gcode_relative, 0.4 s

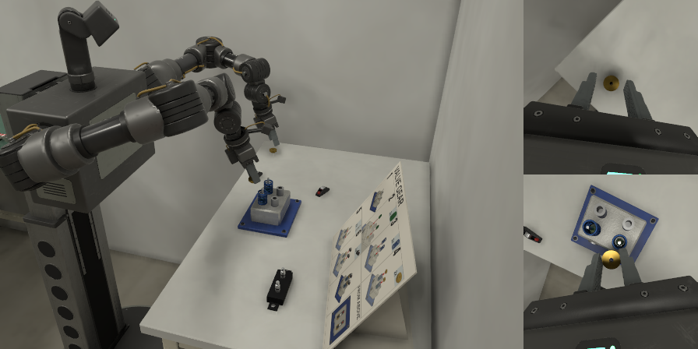R 474 126 150, 26 21 -94, 62 -79 -1, 28. L 406 573 50, 25 18 -95, 59 -81 0, 44. Base. Camera 848 -981 830, -26 83 -50, 95 30 0

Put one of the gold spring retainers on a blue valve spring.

T1 G91 G1 X23.1 Y-0.2 Z-6.8 A0.3 B-0.1 C-6.6 S0.0
